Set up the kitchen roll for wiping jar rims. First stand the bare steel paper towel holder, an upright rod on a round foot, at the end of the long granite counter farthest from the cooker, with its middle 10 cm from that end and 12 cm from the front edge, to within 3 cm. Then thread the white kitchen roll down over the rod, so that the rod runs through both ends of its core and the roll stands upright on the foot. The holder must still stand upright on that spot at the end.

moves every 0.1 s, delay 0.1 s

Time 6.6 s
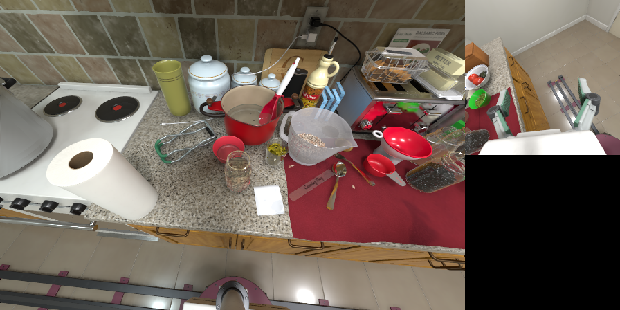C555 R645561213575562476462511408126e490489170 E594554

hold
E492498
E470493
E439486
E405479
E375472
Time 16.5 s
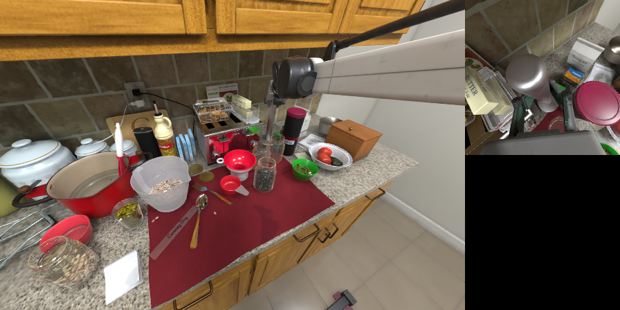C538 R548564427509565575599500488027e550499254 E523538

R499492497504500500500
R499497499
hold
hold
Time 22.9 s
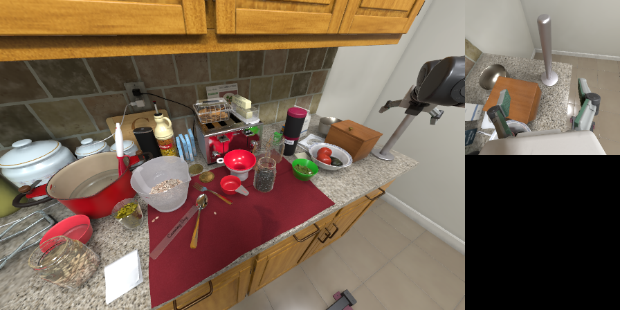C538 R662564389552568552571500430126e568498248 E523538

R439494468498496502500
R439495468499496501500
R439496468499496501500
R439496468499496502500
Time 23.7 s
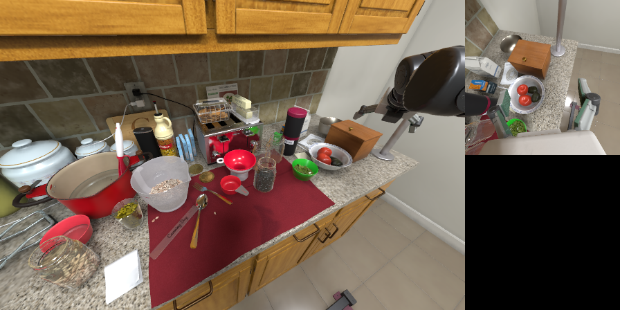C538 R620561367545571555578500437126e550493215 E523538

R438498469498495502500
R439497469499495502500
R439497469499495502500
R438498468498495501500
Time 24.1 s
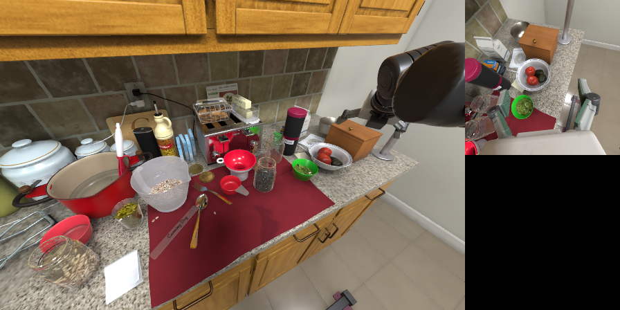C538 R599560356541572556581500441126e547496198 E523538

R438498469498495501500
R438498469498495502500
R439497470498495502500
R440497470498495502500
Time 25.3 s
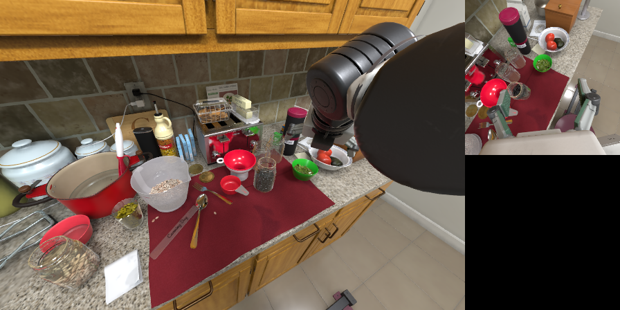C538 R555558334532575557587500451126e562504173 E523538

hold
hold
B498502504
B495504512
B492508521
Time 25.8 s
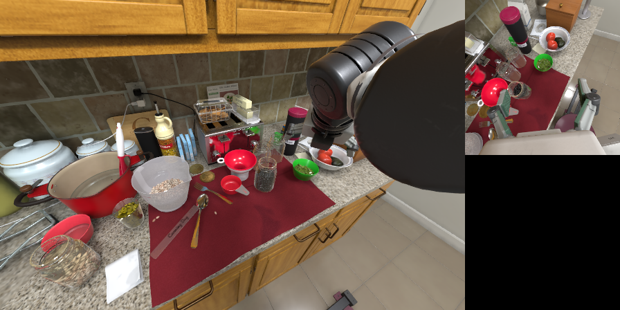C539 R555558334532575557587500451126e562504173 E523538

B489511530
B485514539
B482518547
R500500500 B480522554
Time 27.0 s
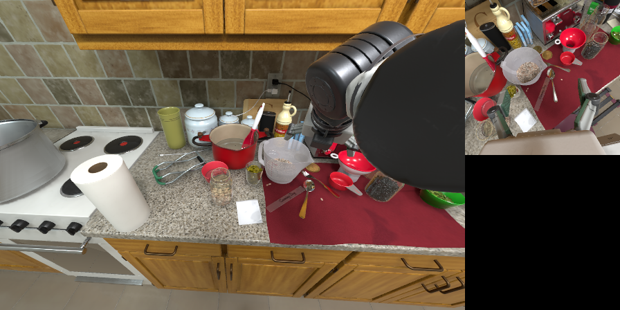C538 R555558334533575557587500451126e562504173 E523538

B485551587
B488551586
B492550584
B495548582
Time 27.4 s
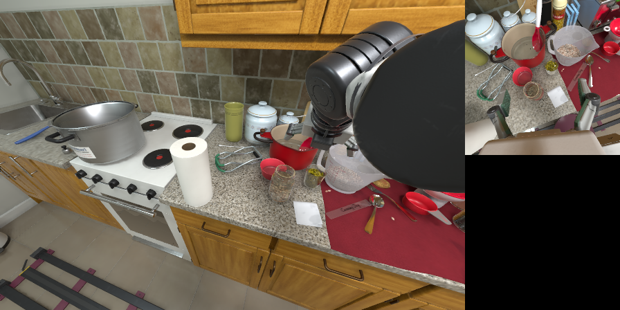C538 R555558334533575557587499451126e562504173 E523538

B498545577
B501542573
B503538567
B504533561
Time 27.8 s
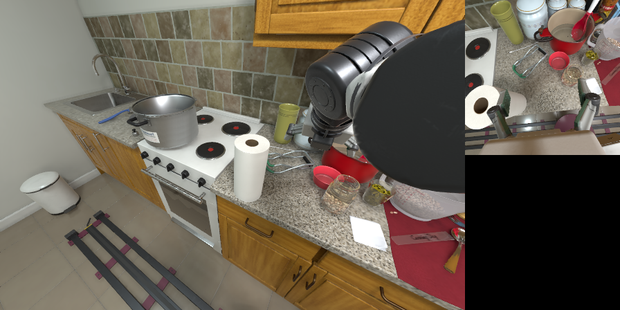C539 R555558334533575557587499451126e562504173 E523538

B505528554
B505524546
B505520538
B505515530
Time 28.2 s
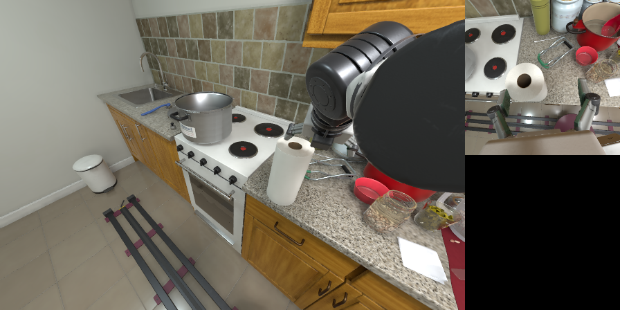C538 R555558334533575557587499451126e562504173 E523538

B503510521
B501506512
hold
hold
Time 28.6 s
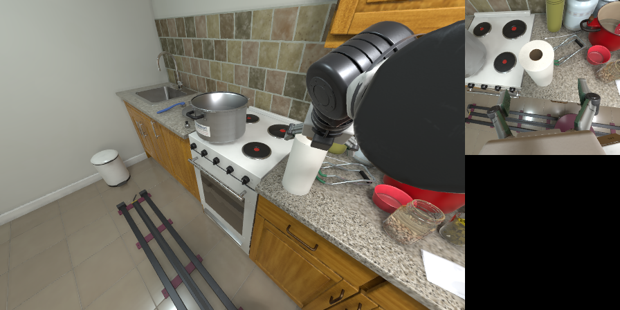C538 R555558334532575557587500451126e562504173 E523538

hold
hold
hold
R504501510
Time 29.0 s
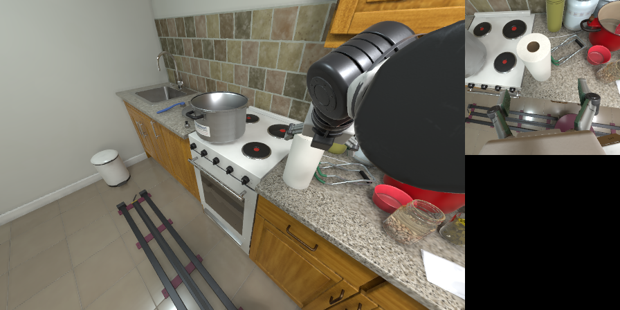C538 R555558334532575557587500451126e562504173 E523538

R508501522
R514503538
R517504547
R521510553
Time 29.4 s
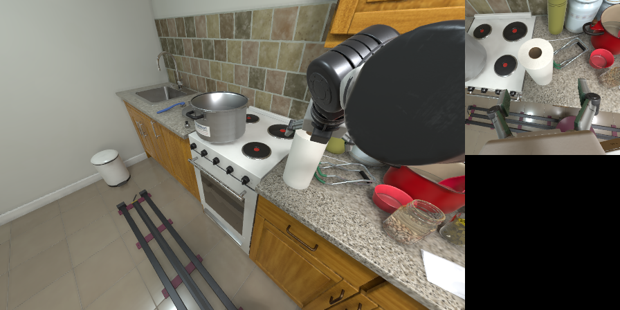C538 R559559344532575557587500451126e557500182 E523538

R522517555
R520529548
R518538538
R516539528
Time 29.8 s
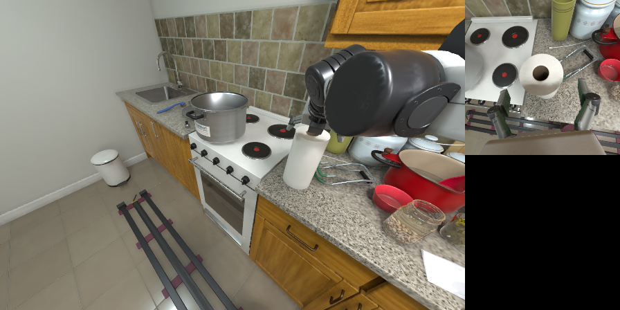C539 R566567361532576557587500451126e553495200 E523538

R514534523
R511525519
R508518515
R505510509
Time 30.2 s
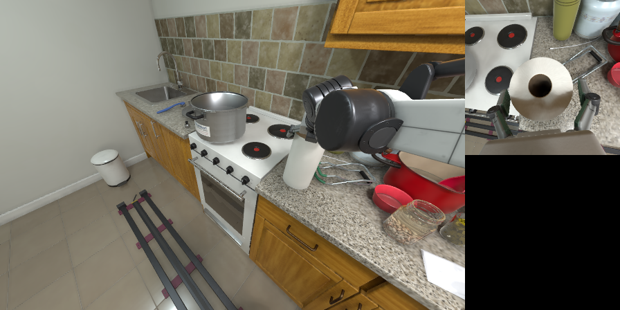C538 R570577368532575557587500451126e552494211 E523538

hold
hold
hold
R500500500500500500478
hold
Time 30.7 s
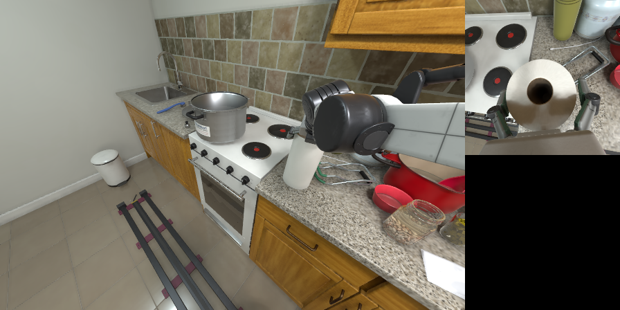C538 R571578369532575557587500451126e552494212 E523538

hold
hold
hold
hold
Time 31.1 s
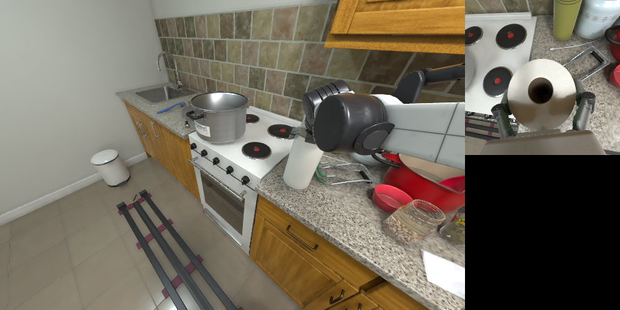C538 R571578369532575557587500451109e552494212 E523538

R499499500
R499491500
R500480500
R500466500
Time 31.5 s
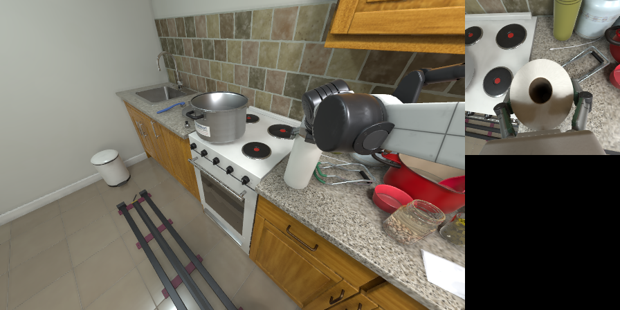C539 R571577369532575557587500451105e552494211 E523538

R501456500
R502446499
R504440496500501500500
R507436492
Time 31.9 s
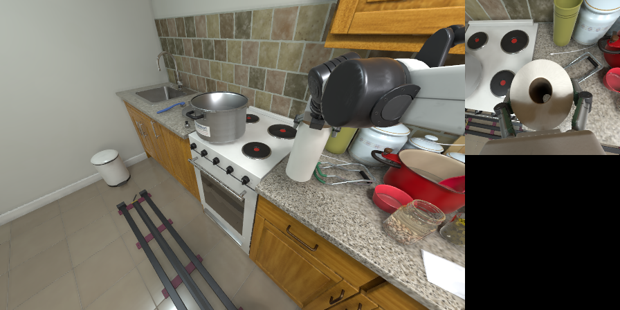C538 R571562369532576557587500451105e552494206 E523538

R510437488501502500500
R514438484501502500500
R517441481501503500500
R519446480500503500500
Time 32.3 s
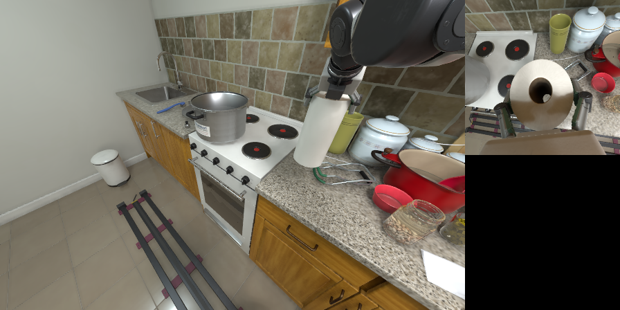C538 R575540365533576556586500449105e551495201 E523538

R519453479500503500500
R517461481500503500500
R515469484
R509480490501502499500
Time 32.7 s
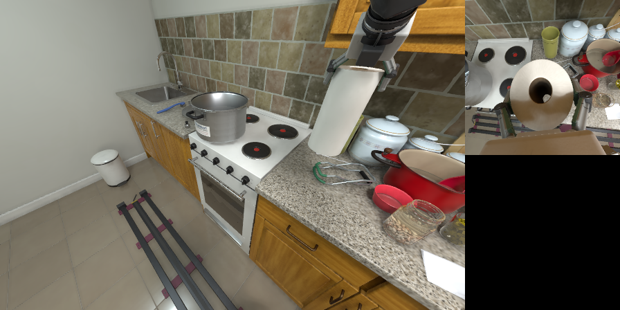C538 R581524358534576555584501446105e550496197 E523538

hold
hold
R500500500500500500500
hold
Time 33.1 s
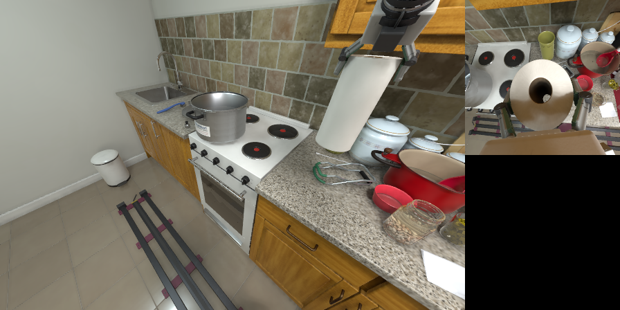C538 R582521356536575555584500445105e550496196 E523538

hold
hold
B500497496
B498493490
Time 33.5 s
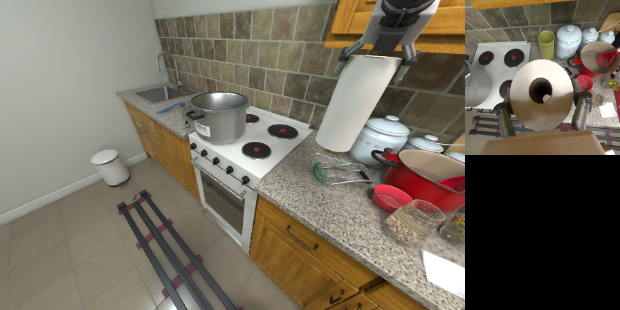C538 R583521356535576555584500445105e550496196 E523538

B495488482
B494483475
B493478467
B491472460
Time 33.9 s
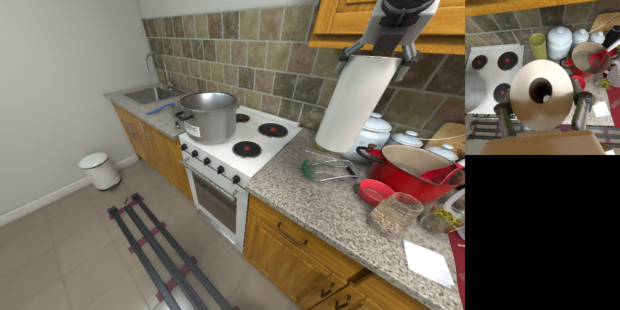C539 R583521356535576555584500445105e550496196 E523538

B490466453
B490461447
B490456441
B491450436
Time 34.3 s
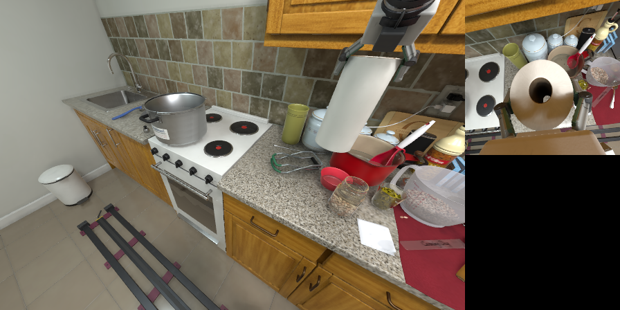C538 R583521356535576555584500446105e550496196 E523538

B493444431
B495438427
B497434423
B501430419
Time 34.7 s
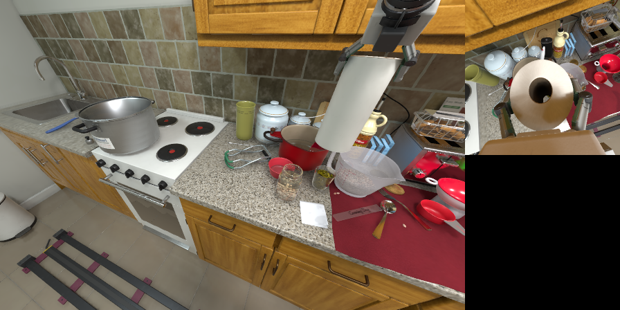C539 R583521356535576555584501446105e550496196 E523538

B506428416
B510426415
B514425414
B520425413
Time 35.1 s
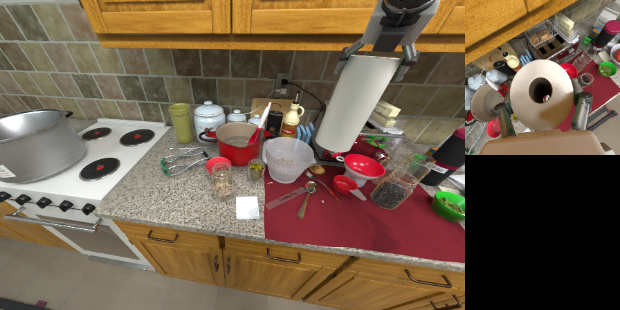C538 R583521356535576555584501446105e550496196 E523538

B525427413
B528429414
B531433416
B535438418
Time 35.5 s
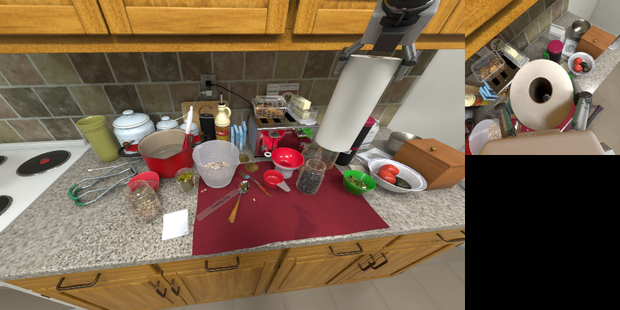C538 R583521356535576555584501446105e550496196 E523538

B536443421
B537448424
B537454428
B536460433
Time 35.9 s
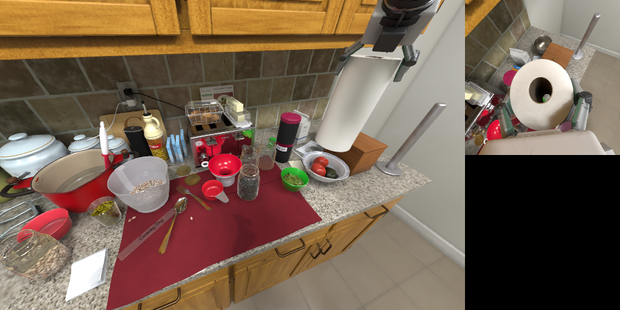C539 R583521356535576555584501446105e550496196 E523538

B534466439
B532472444
B529476450
B525480456
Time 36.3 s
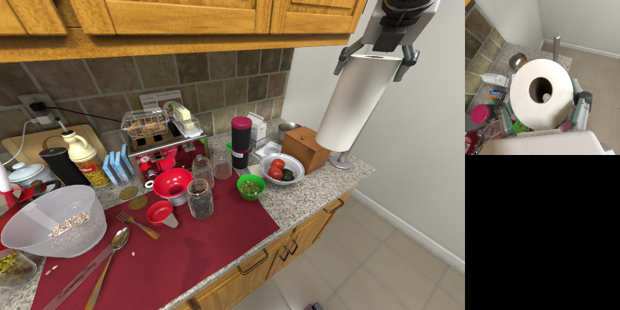C539 R583521356535576555584501446105e550496196 E523538

B521485464
B517489471
B513492478
B509495485
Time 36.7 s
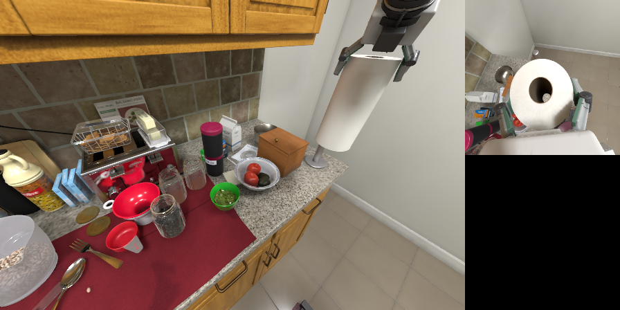C538 R583521356535576555584501446105e550496196 E523538

hold
R499499499
hold
hold
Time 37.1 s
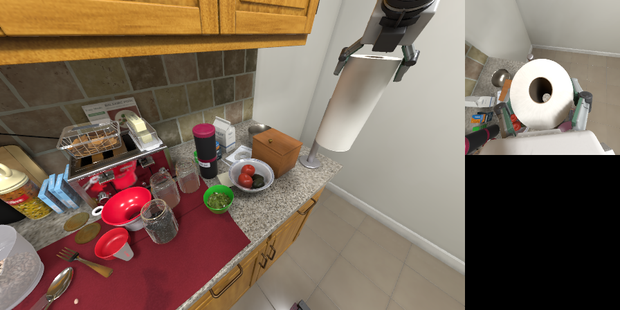C538 R582521356535576555584500446105e550496196 E523538

hold
hold
R503488506
R506476512
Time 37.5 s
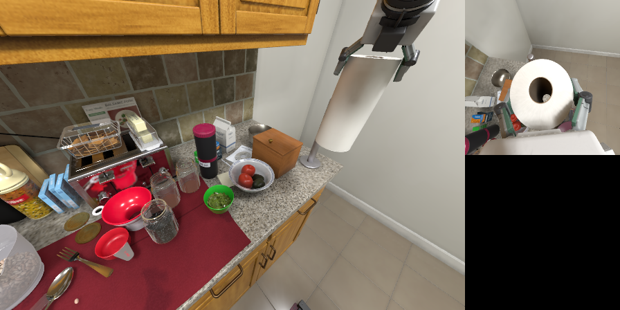C538 R583520356535576555584500445105e550496197 E523538

R509462520
R511455525
R513450529
R515449534
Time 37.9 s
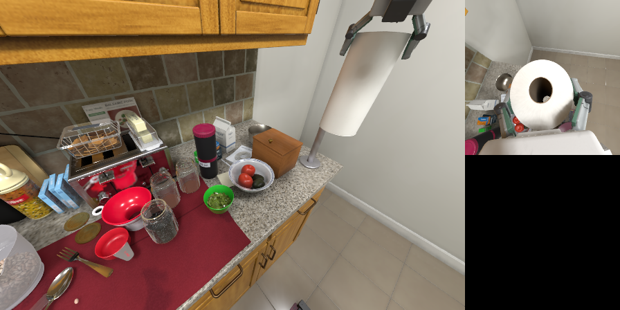C538 R586506364535576555584500446105e551494208 E523538

R516452539
R516458543
R517469548
R517481550
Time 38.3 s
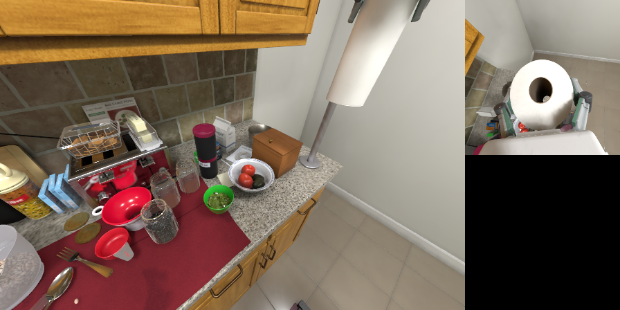C538 R591491378535576554584500445105e553494230 E523538

R516493548
R513500543
R510505533
R508507525
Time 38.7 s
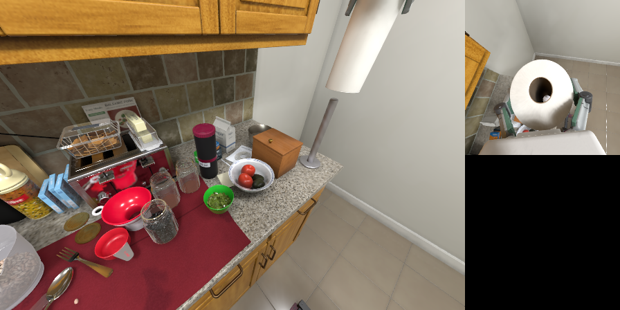C538 R596490393535576555584500445105e556497248 E523538

R505510515500500499500
R502512507
hold
R499505499
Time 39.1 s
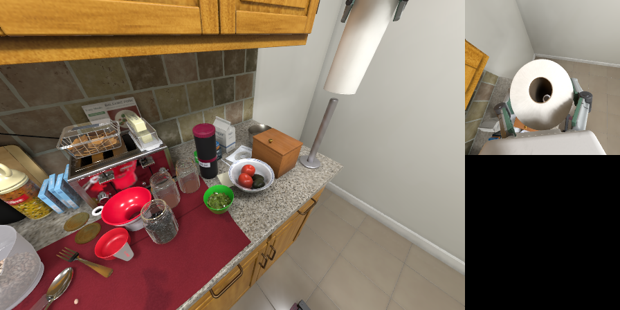C538 R598494397536576555584500445105e557498250 E523538

R500501499
hold
hold
R498505501502500499500
R497511502
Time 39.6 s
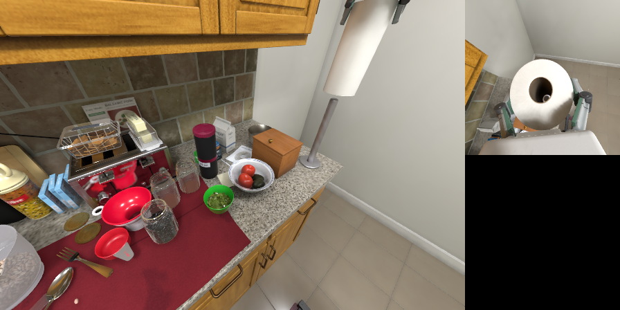C538 R598494397536576555584500445105e557497249 E523538

R497515501502500499500
R498515501
R499515500
R499516500
